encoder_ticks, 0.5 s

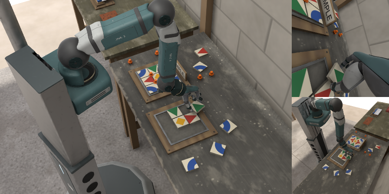R joints 27 68 117 -50 -38, 475 -225 52, 3 -43 -90, 100 4 1, 34, tips 15 14 124, 16 80 125, 6 45 62. Torso joints 846. Base. Camera -341 -928 1340, 40 53 -75, 74 -67 -7
2360,2823,3380,1483,1616,34,15,14,124,16,80,125,6,45,62,846,0,0,2048

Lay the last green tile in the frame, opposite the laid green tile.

2514,2802,3487,1428,1681,18,16,25,123,17,69,124,6,45,62,846,0,0,2048
